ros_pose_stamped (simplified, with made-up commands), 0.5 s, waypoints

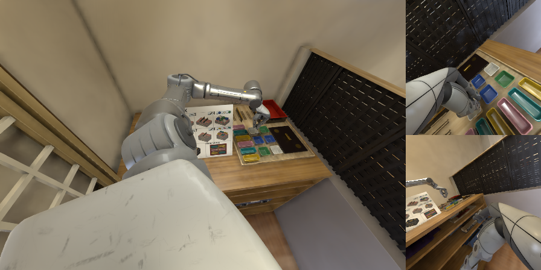R 138 -165 56, 0 85 -52, 99 8 14, 104, tips 9 -10 133, 25 112 135, 6 113 135, -11 113 131. L 615 450 135, -13 6 -99, -88 45 14, 0, tips 17 -42 133, 26 -57 137, 7 -55 134, -11 -44 66. Base. Head 64 48. Camera 84 73 695, 29 60 -75, 90 -43 0
right_pose: {position: {x: 0.1377, y: -0.1647, z: 0.0559}, orientation: {x: -0.565, y: -0.665, z: -0.374, w: 0.314}}
right_gripper: {position: 0.1037}
right_thumb: {thumb_x: 0.0088, thumb_y: -0.0100, thumb_z: 0.1331}
right_index: {index_x: 0.0249, index_y: 0.1123, index_z: 0.1349}
right_middle: {middle_x: 0.0065, middle_y: 0.1127, middle_z: 0.1353}
right_ring: {ring_x: -0.0114, ring_y: 0.1131, ring_z: 0.1313}
left_pose: {position: {x: 0.6150, y: 0.4499, z: 0.1349}, orientation: {x: 0.521, y: -0.850, z: -0.058, w: 0.038}}
left_gripper: {position: 0.0000}
left_thumb: {thumb_x: 0.0172, thumb_y: -0.0423, thumb_z: 0.1335}
left_index: {index_x: 0.0264, index_y: -0.0569, index_z: 0.1365}
left_middle: {middle_x: 0.0070, middle_y: -0.0549, middle_z: 0.1344}
left_ring: {ring_x: -0.0107, ring_y: -0.0442, ring_z: 0.0660}
base: {forward: 0.0000, left: 0.0000, turn_left: 0.000}
head: {pan: 1.122, tilt: 0.844}

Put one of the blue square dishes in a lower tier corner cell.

right_pose: {position: {x: 0.1388, y: -0.1651, z: 0.0556}, orientation: {x: -0.565, y: -0.665, z: -0.374, w: 0.315}}
right_thumb: {thumb_x: 0.0088, thumb_y: -0.0099, thumb_z: 0.1331}
right_index: {index_x: 0.0249, index_y: 0.1122, index_z: 0.1349}
right_middle: {middle_x: 0.0065, middle_y: 0.1127, middle_z: 0.1354}
right_ring: {ring_x: -0.0114, ring_y: 0.1130, ring_z: 0.1314}
left_pose: {position: {x: 0.7277, y: 0.3858, z: 0.1138}, orientation: {x: 0.573, y: -0.817, z: -0.056, w: 0.041}}
left_gripper: {position: 0.0161}
left_thumb: {thumb_x: 0.0153, thumb_y: -0.0338, thumb_z: 0.1345}
left_index: {index_x: 0.0262, index_y: -0.0682, index_z: 0.1363}
left_middle: {middle_x: 0.0070, middle_y: -0.0647, middle_z: 0.1355}
left_ring: {ring_x: -0.0107, ring_y: -0.0433, ring_z: 0.0706}
base: {forward: -0.0001, left: 0.0001, turn_left: 0.000}
